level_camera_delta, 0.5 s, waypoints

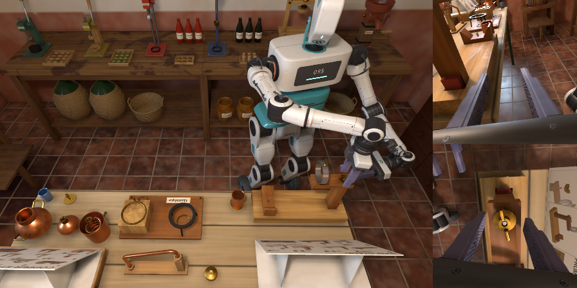R 487 857 587, 0 100 -1, -20 -1 -98, 62. L 581 1008 718, -96 27 -6, -6 3 100, 52. Base. Camera 1113, -1 75 67, 100 1 0

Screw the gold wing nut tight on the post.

R500500500500381501500 L499500500 B501500500
